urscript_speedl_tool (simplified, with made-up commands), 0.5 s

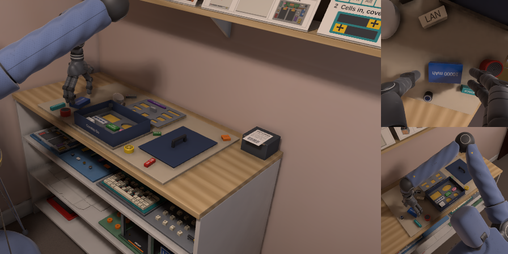R -486 718 1626, 0 100 0, -43 0 -90, 111, tips 0 -67 177, 15 66 178, -15 67 178. Base. Camera 782, 3 47 88, 100 -7 0

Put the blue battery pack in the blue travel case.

speedl(in_tool([-0.002, 0.003, 0.038, 0.00, 0.00, 0.00]), a=5)
rq_move(86)
set_thumb([0.000, 0.003, 0.000])
set_index([0.000, -0.011, 0.000])
set_middle([0.000, -0.014, 0.000])
set_base([0.000, 0.000, 0.000])
